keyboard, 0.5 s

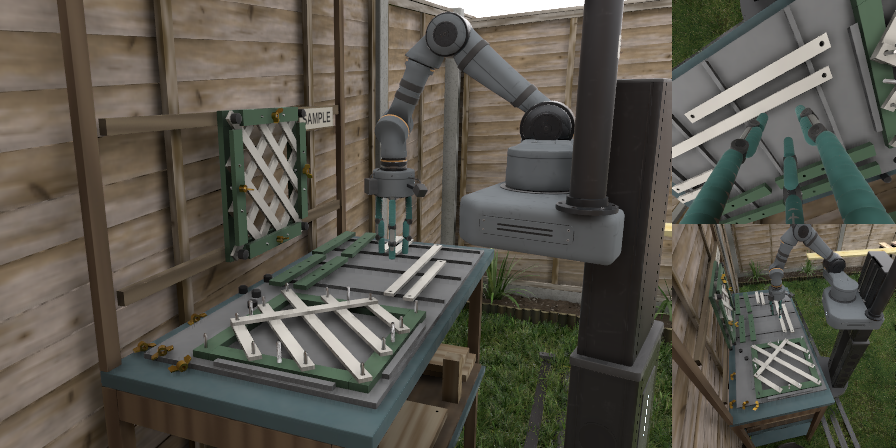R 135 376 1355, 0 100 0, -15 0 -99, 51. Base. Camera 476, 0 22 98, 100 1 0

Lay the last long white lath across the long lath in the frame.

> d70 f1 w92 q11
